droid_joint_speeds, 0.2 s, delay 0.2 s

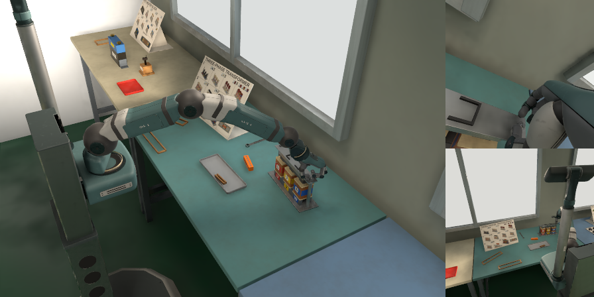R joints 28 61 58 25 1, 738 -338 994, 0 2 -100, 88 -48 -1, 7, tips 18 31 106, 18 62 108, 7 43 74. Torso joints 726. Base. Camera -128 -1201 1994, 39 71 -59, 87 -49 -1

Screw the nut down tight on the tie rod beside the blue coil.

[0.04, -0.07, 0.14, -0.07, -0.03, 0.93, 0.000, -0.001, 0.006, 0.000, 0.000, 0.000, 0.000, 0.000, 0.000, 0.000, 0.001, 0.000, 0.01]
